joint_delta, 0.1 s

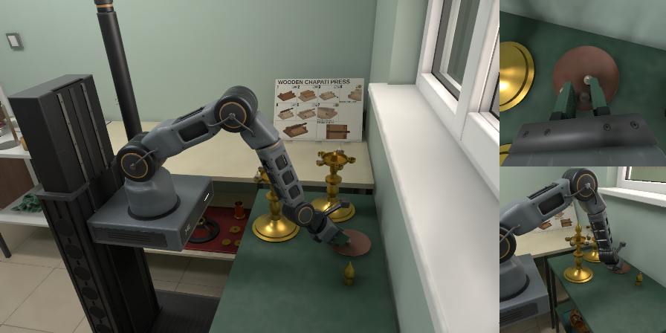R joints -3 57 102 139 30 18, 614 88 40, 64 36 -68, 49 -87 0, 26. Torso joints 486. Base. Camera 579 -804 757, -22 85 -47, 97 22 -6

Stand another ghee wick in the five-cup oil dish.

R500500500500500500486
